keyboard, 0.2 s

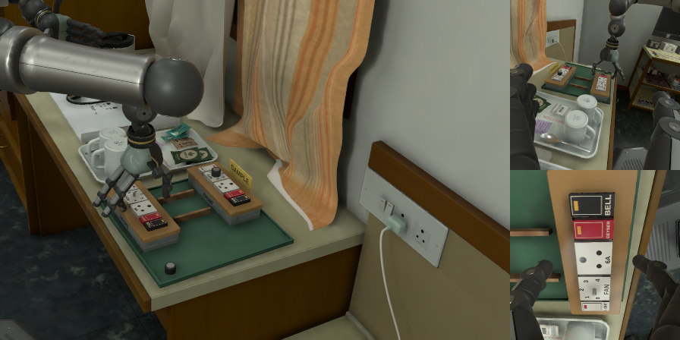R -186 844 1238, 2 100 0, -81 1 -59, 91, tips 0 -58 146, 23 103 129, 0 50 147, -23 102 129. L -424 643 1644, 64 7 -76, -75 -10 -65, 126, tips 0 76 145, 23 -74 147, 0 -74 147, -23 -74 147. Camera 927, 4 52 86, 100 -8 0

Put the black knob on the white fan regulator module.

R> d6 r2 s13 k1 q2 l1 x17 thumb 0 5 0 middle 0 -8 0
